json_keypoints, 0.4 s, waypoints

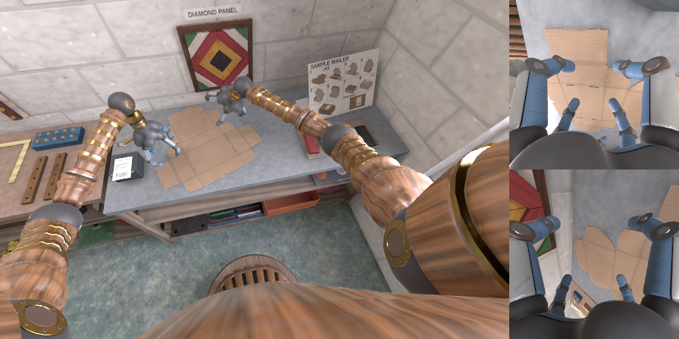R 929 -44 947, 56 27 -79, -77 51 -37, 159, tips 0 -90 179, 90 0 179, 0 89 179, -89 0 179. L 727 265 914, -8 -17 -98, 43 88 -19, 100, tips 0 60 179, 59 0 179, 0 -59 179, -59 0 179. Base. Camera 105 -14 1693, 49 -11 -86, -22 -97 0
{"right": {"points": [861.9, -76.2, 1041.0, 998.1, -89.5, 980.0, 859.2, 2.2, 913.4], "thumb": [0.0, -89.6, 178.8], "index": [89.6, 0.0, 178.9], "middle": [0.0, 89.3, 179.0], "ring": [-89.3, 0.0, 178.9]}, "left": {"points": [737.0, 285.3, 1031.6, 752.8, 318.0, 902.6, 701.6, 212.2, 924.9], "thumb": [0.0, 60.0, 179.0], "index": [59.3, 0.0, 179.1], "middle": [0.0, -59.3, 179.1], "ring": [-59.4, 0.0, 179.1]}, "base": [0.0, 0.0, 0.000]}

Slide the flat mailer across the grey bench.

{"right": {"points": [859.2, -73.8, 994.3, 995.6, -88.4, 934.0, 857.7, 4.3, 866.4], "index": [90.3, 0.0, 178.8], "middle": [0.0, 89.3, 178.8], "ring": [-89.3, 0.0, 178.8]}, "left": {"points": [735.1, 286.8, 986.0, 752.2, 319.9, 857.2, 699.7, 214.4, 878.8], "thumb": [0.0, 59.8, 179.0], "index": [59.7, 0.0, 179.2], "middle": [0.0, -59.7, 179.2], "ring": [-59.7, 0.0, 179.1]}, "base": [0.0, -0.1, 0.000]}
